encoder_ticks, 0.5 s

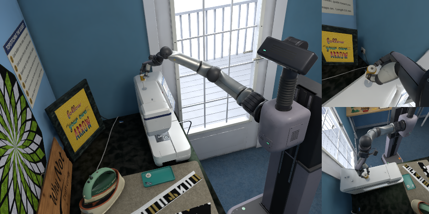R joints 143 76 64 53 74 69 -119, 488 -639 413, 57 14 -81, 24 -97 0, 12, tips 13 22 104, 13 55 105, 5 38 54, -8 35 48. Torso joints 726. Base. Camera 837 703 1127, -26 -78 -57, -92 37 -10
3677,2910,2777,2649,2893,2829,691,12,13,22,104,13,55,105,5,38,54,-8,35,48,726,0,0,2048

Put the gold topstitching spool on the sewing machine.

3675,2919,2775,2661,2888,2822,698,0,14,29,102,14,47,103,5,38,54,-8,35,48,726,0,0,2048
